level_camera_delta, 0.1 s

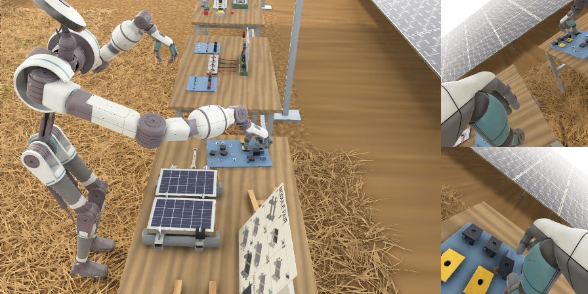R 213 1186 1720, 0 100 1, 100 0 6, 26, tips 24 26 133, 25 90 135, 8 54 93. L -298 942 2272, 1 100 1, -100 0 3, 40, tips 21 -28 153, 33 -89 155, 9 -88 155. Base. Camera 1232, 1 56 83, 100 -2 0

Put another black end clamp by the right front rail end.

R499512500500500500499t500500500i500501500m500500500 L500501500500500500499t500500500i500500500 B500500500
